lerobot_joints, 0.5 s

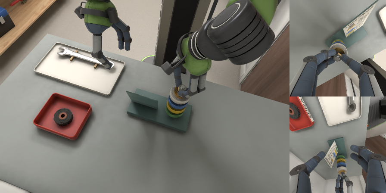R joints 12 0 111 5 -69 -161, 535 -271 185, 12 27 -96, -91 42 0, 63, tips 0 -41 146, 12 40 146, -12 39 146. L joints -24 47 38 33 -105 59, 613 -84 166, 4 -1 -100, -84 -54 -3, 12, tips 0 16 145, 12 -13 146, -12 -13 146. Torso joints 803. Base. Camera 922 -187 596, -53 1 -85, -7 100 5
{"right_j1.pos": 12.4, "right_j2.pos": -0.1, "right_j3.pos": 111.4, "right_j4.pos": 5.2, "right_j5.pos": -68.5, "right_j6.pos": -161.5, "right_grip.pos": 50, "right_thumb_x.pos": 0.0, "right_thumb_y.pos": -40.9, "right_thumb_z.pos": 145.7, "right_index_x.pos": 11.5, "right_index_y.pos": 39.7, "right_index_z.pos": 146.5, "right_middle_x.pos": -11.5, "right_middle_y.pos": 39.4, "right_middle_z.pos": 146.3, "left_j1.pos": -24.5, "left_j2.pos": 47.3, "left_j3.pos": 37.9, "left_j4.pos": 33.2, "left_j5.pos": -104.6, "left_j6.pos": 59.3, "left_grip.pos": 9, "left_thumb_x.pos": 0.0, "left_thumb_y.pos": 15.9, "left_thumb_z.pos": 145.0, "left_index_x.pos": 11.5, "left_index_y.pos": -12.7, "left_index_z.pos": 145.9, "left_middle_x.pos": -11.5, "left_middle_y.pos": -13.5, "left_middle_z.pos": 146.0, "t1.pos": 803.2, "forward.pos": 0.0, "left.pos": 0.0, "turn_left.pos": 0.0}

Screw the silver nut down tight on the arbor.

{"right_j1.pos": 12.4, "right_j2.pos": -0.2, "right_j3.pos": 111.6, "right_j4.pos": 5.2, "right_j5.pos": -68.6, "right_j6.pos": -161.5, "right_grip.pos": 51, "right_thumb_x.pos": 0.0, "right_thumb_y.pos": -40.8, "right_thumb_z.pos": 145.8, "right_index_x.pos": 11.5, "right_index_y.pos": 40.0, "right_index_z.pos": 146.5, "right_middle_x.pos": -11.5, "right_middle_y.pos": 38.8, "right_middle_z.pos": 146.3, "left_j1.pos": -23.6, "left_j2.pos": 43.6, "left_j3.pos": 44.6, "left_j4.pos": 38.1, "left_j5.pos": -99.7, "left_j6.pos": 74.4, "left_grip.pos": 17, "left_thumb_x.pos": 0.0, "left_thumb_y.pos": 20.9, "left_thumb_z.pos": 144.8, "left_index_x.pos": 11.5, "left_index_y.pos": -18.6, "left_index_z.pos": 146.0, "left_middle_x.pos": -11.5, "left_middle_y.pos": -19.0, "left_middle_z.pos": 146.3, "t1.pos": 803.1, "forward.pos": 0.2, "left.pos": 0.0, "turn_left.pos": 0.0}
